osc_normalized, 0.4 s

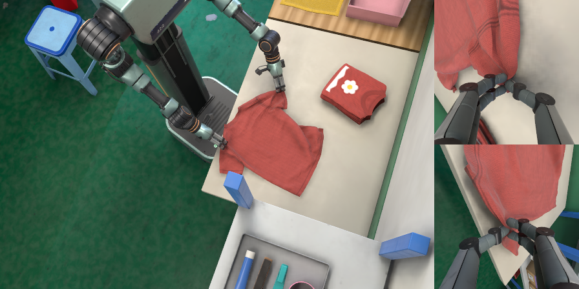R 352 -173 40, 66 14 -74, 74 9 67, 0, tips 0 -4 142, 12 7 144, -12 7 145. L 386 177 23, 40 -29 -87, -71 50 -50, 0, tips 0 6 143, 12 -8 145, -12 -7 145. Base. Camera 873 -413 1695, -31 13 -94, 76 63 -16

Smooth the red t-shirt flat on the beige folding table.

[0.000, 0.000, 0.000, 0.000, 0.000, 0.000, 1.00, 0.000, 0.000, 0.000, 0.000, 0.000, 0.000, 0.000, 0.000, 0.000, -0.031, 0.023, 0.017, 0.000, 0.000, 0.000, 0.65, 0.000, 0.053, 0.005, 0.000, -0.044, 0.003, 0.000, -0.041, 0.001, 0.000, 0.000, 0.000]
